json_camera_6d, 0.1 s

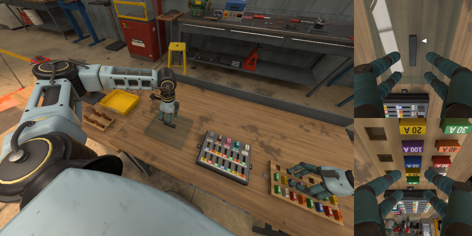R 466 240 461, -41 40 82, -41 72 -56, 34, tips 19 -25 131, 19 25 131, -19 24 131, -19 -24 131. L -36 -1 598, 0 61 79, 42 -72 55, 38, tips 19 27 131, 19 -27 131, -19 -27 131, -19 27 131. Base. Camera 586, 0 -61 -79
{"right": {"position": [0.466, 0.240, 0.461], "rotation": [0.813, 0.567, 0.134, -0.412, 0.722, -0.555], "gripper": 0.034, "thumb": [0.019, -0.025, 0.131], "index": [0.019, 0.025, 0.131], "middle": [-0.019, 0.024, 0.131], "ring": [-0.019, -0.024, 0.131]}, "left": {"position": [-0.036, -0.001, 0.598], "rotation": [-0.909, -0.329, 0.257, 0.417, -0.722, 0.552], "gripper": 0.038, "thumb": [0.019, 0.027, 0.131], "index": [0.019, -0.027, 0.131], "middle": [-0.019, -0.027, 0.131], "ring": [-0.019, 0.027, 0.131]}, "base": [0.000, 0.000, 0.000]}

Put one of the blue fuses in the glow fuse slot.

{"right": {"position": [0.466, 0.244, 0.467], "rotation": [0.813, 0.567, 0.134, -0.412, 0.722, -0.556], "gripper": 0.034, "thumb": [0.019, -0.025, 0.131], "index": [0.019, 0.025, 0.131], "middle": [-0.019, 0.025, 0.131], "ring": [-0.019, -0.025, 0.131]}, "left": {"position": [-0.036, -0.001, 0.598], "rotation": [-0.909, -0.329, 0.257, 0.417, -0.722, 0.552], "gripper": 0.038, "thumb": [0.019, 0.027, 0.130], "index": [0.019, -0.027, 0.131], "middle": [-0.019, -0.027, 0.131], "ring": [-0.019, 0.027, 0.131]}, "base": [0.000, 0.000, 0.000]}
